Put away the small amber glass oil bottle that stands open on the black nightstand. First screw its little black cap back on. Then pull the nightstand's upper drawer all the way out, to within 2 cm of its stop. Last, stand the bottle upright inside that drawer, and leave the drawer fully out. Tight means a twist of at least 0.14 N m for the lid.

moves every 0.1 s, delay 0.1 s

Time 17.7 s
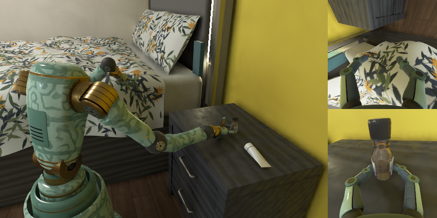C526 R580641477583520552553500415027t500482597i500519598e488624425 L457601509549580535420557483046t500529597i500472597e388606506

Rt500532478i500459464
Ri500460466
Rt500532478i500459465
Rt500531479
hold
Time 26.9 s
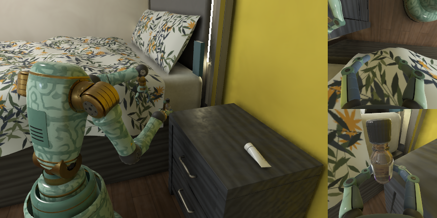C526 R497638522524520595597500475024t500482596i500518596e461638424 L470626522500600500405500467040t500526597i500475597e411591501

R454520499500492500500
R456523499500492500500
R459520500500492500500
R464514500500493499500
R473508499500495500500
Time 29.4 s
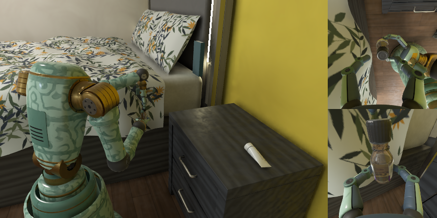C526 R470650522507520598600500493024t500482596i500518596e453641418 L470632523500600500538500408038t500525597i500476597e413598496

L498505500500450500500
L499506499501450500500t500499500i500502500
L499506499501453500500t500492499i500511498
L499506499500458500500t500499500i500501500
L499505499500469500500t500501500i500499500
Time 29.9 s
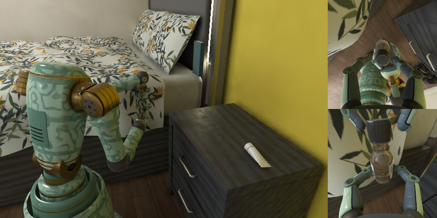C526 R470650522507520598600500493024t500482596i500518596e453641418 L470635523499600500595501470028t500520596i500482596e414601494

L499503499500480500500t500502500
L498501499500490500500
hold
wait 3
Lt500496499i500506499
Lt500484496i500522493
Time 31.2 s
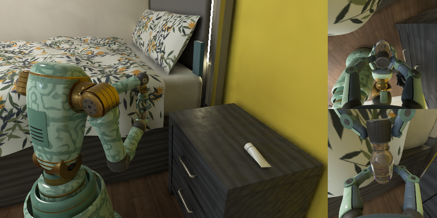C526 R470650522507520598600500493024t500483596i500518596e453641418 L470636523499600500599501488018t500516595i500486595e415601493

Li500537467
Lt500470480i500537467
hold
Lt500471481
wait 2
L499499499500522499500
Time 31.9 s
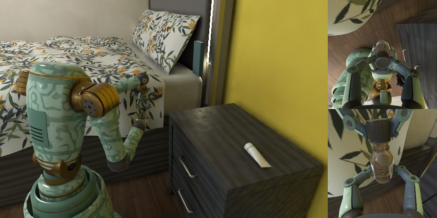C526 R470650522507520598600500493024t500483596i500518596e453641418 L470637523499600500599501488016t500514595i500487595e415601493

L499499498500544499500
L499499499500553500500
L499499499500553500500
L499499499500553500500e497493506
L499499499500554500500
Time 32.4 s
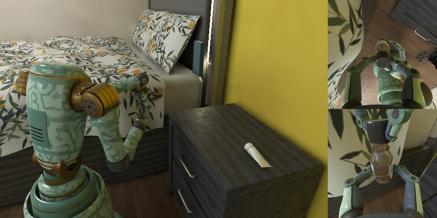C526 R470650522507520598600500493024t500483596i500518596e453641418 L470637522500600500552500415016t500514595i500487595e413600495

L499498499500554500500
L499499498500554499500
L499499498500554499500
L499499498500554500500
L499499499500554500500
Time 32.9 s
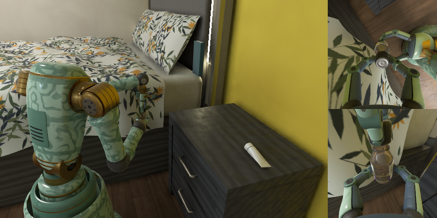C526 R470650522507520598600500493024t500483596i500518596e453641418 L470637522500600500457500410016t500514595i500487595e412598497

L498499499500554500500
L498499499500554500500
L498498499500554500500
L498498499500553500500
L499499499500553500500e500492503
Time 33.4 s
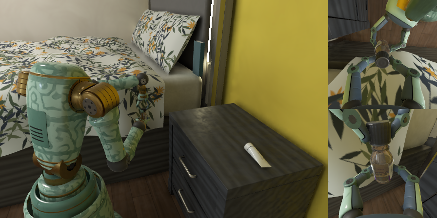C526 R470650522507520598600500493024t500482596i500518596e453641418 L470637522501600500401501487016t500514595i500487595e411597499

L499499499500554500500
L498499499500554500500
L498499499500554500500
L498498499500554500500
L498498499500554500500
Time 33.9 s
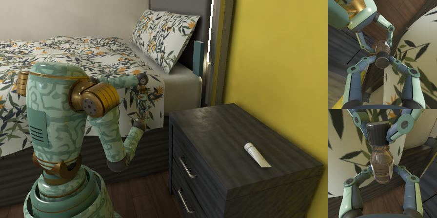C526 R470650522507520598600500493024t500483596i500518596e453641418 L469637522500600499435501576016t500514595i500487595e410594500

L499499499500552500500
L499499500500544500500
L499498499500536500500
L499498499500532500500
L499499499500529500500
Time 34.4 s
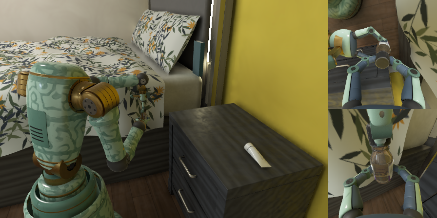C526 R470650522507520598600500492024t500483596i500518596e453641418 L469637522499600499506501600016t500514595i500487595e410593501

L499499499500519500500
hold
hold
hold
hold
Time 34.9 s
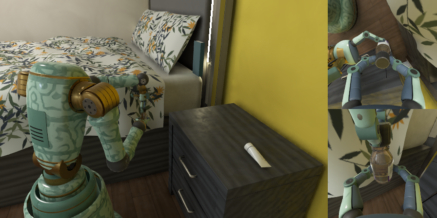C526 R470650522508520598600500492024t500482596i500517596e452641418 L470637522499600499522501598016t500514595i500487595e410593501

L498498499
L499497499
hold
hold
hold
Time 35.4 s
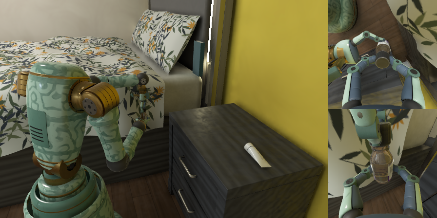C526 R470650522508520598600500492024t500482596i500517596e452641418 L470637522499600499522501598016t500514595i500487595e410592501

L499498499500511499500
L499498499500520499500
L498498499500516500500i500538466
hold
L499498499
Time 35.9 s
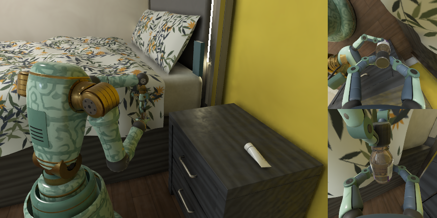C526 R470650522508520598600500492024t500482596i500517595e452641418 L469637522500600499540501592016t500514595i500487595e410592501

hold
hold
Rt500526486i500465479
Rt500510497i500486496
Rt500499500i500500501
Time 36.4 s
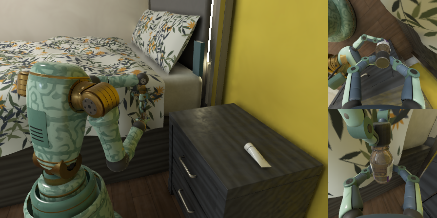C526 R470650522508520598600500492025t500481596i500517596e452641418 L470637522499600499540501592016t500514595i500487595e410592501

Rt500497500i500503500
Rt500496499i500504500
Rt500491500i500510500
hold
Rt500496500
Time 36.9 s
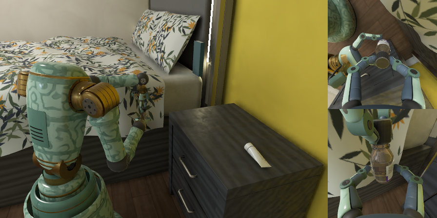C526 R470650522507520598600500493043t500472596i500526596e453641418 L470637522500600499540501591016t500514595i500487595e410592501

Rt500499500i500502500
hold
R500499499t500499500i500501500
R499498493
R498496485
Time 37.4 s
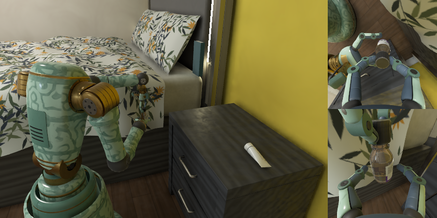C526 R470650521507520598600500493047t500471596i500528596e453641417 L470637522499600499540501591016t500514595i500487595e410592501

R499494472500501499500
R502495463498501498500t500505500i500495500
R507500466494503494500
R512506474490506490500t500505500
R515509478487507488500t500509499i500486498
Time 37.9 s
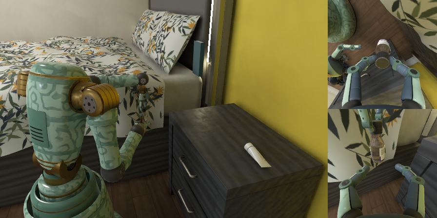C526 R473650505514527595599491488039t500475596i500525596e448642404 L470637522499600499540501591016t500514595i500487595e410592501

R516511480486506489500t500501500i500499500
R517511480486506489500
R517511480485505489500i500505501
R516511480485505489500e499499496
R516511480485505489500
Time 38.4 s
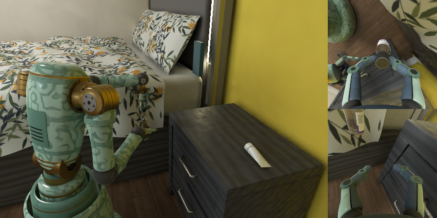C526 R481656496529545584594470484035t500476596i500523596e444641402 L470637522499600499540501591016t500514595i500487595e410592501

R517510480484504490500
R517510481484503490500t500504500i500497500
R517510481484503491500t500509498i500487497
R517510480483503491500t500503500i500497500
R517509480483503491500t500512497i500481494
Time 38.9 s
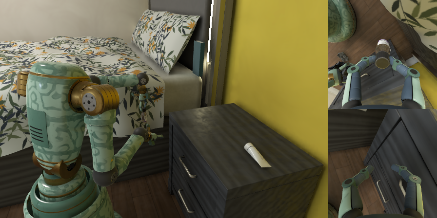C526 R492663484545562564585447492023t500482595i500516595e445641399 L470637522499600499540501591016t500514595i500487595e410592501

R517509480483503492500t500497501i500504501
R517509480483502493500t500496501
R517509480482502494500
R516509480482502494500
R516509481482502494500
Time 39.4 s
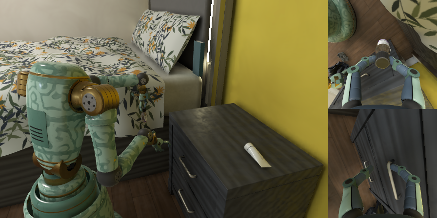C526 R501668473556573539577436507028t500480596i500519596e449641399 L470637522499600499540501591016t500514595i500487595e410592501

R517510482481501495500
R519511485483501496500t500501500i500499500
R524517492489501497500t500506499i500492498
R527522499495501499500t500501500i500499500
R523521503498500500500
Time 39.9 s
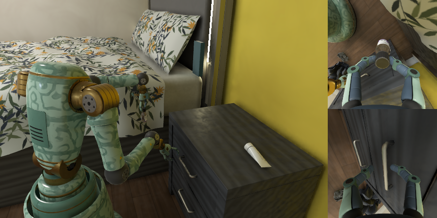C526 R513677467562576520573435522022t500483596i500516596e456640403 L470637522499600499540501591016t500514595i500487595e410592501

R516517504
R511513503
R509510502
R505505501
hold
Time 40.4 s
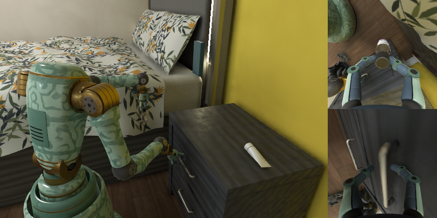C526 R520684468561577519573436522026t500481596i500518596e460640407 L470637522499600499540501591016t500514595i500487595e410592501

R499499500
Rt500504500i500496500e504499500 Lt500472482i500538465
hold
Rt500505500i500496500
Rt500504500i500496500
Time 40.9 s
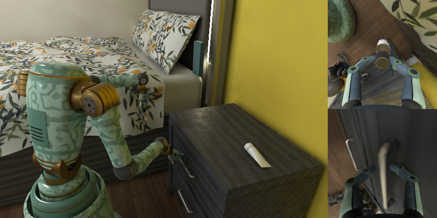C526 R520684468561576519573436522019t500485596i500515596e461640406 L470637522499600499540501591016t500514595i500487595e410592501

Rt500504500i500496500
Rt500504500i500496500
Rt500504500i500496500
Rt500504500i500496500
Rt500504500i500496500
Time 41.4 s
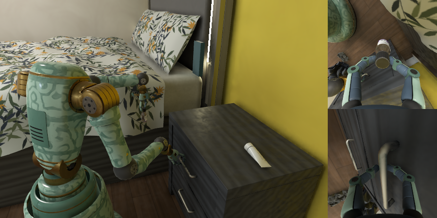C526 R520684468561577519573436522009t500491596i500510597e461640406 L470637522499600499540501591016t500514595i500487595e410592501

Rt500505500i500495500
Rt500505500i500501500
Rt500505500i500501500
Rt500511493i500481489
Rt500521483i500467474
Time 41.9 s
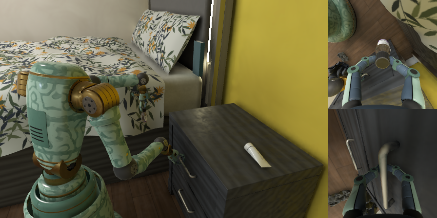C526 R520684468561577519573436522001t500497596i500508597e461640406 L470637522499600499540501591016t500514595i500487595e410592501

Rt500526473i500463459
Rt500525476i500465462
Rt500523479i500468465
Rt500522481
Ri500467462
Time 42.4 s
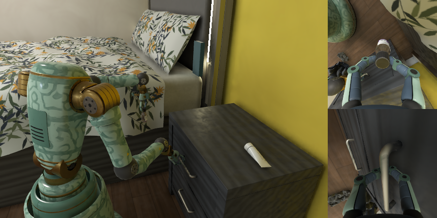C526 R520685468561577519573436522000t500500593i500503595e461640407 L470637522499600499540501591016t500514595i500487595e410592501

hold
Rt500523479e509498497
Ri500466460e519495493
Re524492492
R496494499e521492493
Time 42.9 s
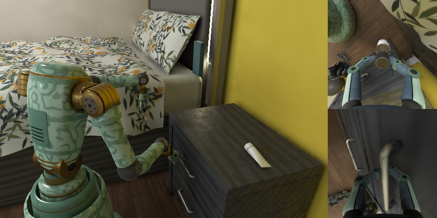C526 R520685468561577519573436522000t500500593i500504596e467638404 L470637522499600499540501591016t500514595i500487595e410592501

R490494497500500500500e510496494
R481495495499501502500
R467494490498501503500
R455494487498501504500
R449494485497500505500i500465459
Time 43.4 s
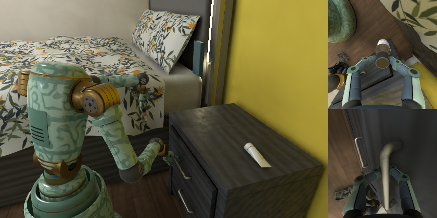C526 R509685465558580516576440523000t500500593i500504596e465638398 L470637522499600499540501591016t500514595i500487595e410592501

R448494485497500506500
R447494485497501506500
R446494485497501505500e476501487
R446494485497501505500
R447494485497501506500
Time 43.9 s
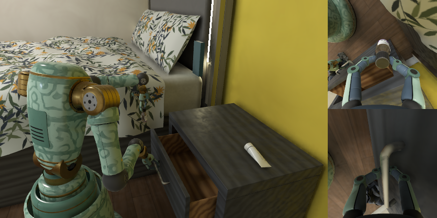C526 R483685457550586510583450525000t500501593i500504596e452639390 L470637522499600499540501591016t500514595i500487595e410592501

R447494485497501506500
R447494485497501505500
R447494485497501505500
R451494486497501505500
R461494489498500504500e483496494
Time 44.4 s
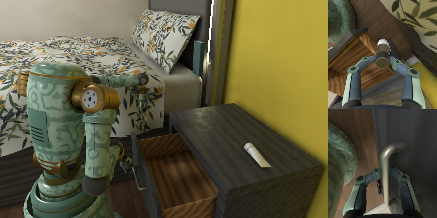C526 R457685449541591504588460527000t500501593i500505596e438637384 L470637522499600499540501591016t500514595i500487595e410592501

R471494493499500503500e489497496
R478494495
R481494496
R483494497
R486494497
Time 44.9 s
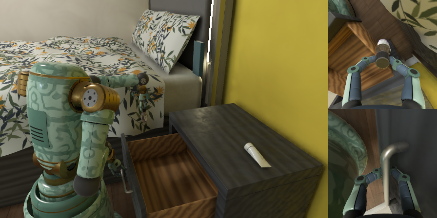C526 R448685446538592503589462527000t500501593i500505596e434635382 L470637522499600499540501591016t500514595i500487595e410592501

hold
Ri500463457
hold
hold
Re504501501
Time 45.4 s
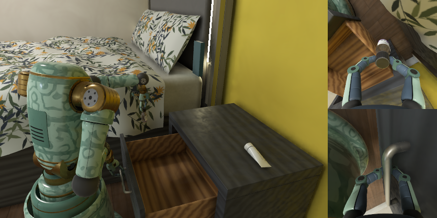C526 R447686445538592503589462527000t500503592i500506597e433635382 L470637522499600499540501591016t500514595i500487595e410592501

R492493500e523505503
Re540507507
Re546506512
Re545504517
Re543502520
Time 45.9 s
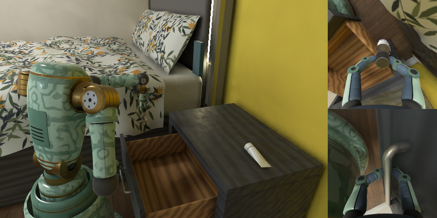C526 R447686446538592503589462527000t500503592i500506597e453637386 L470637522499600499540501591016t500514595i500487595e410592501

Re540500524
Re536498527
Re533496529
Re530494531
Re527493533
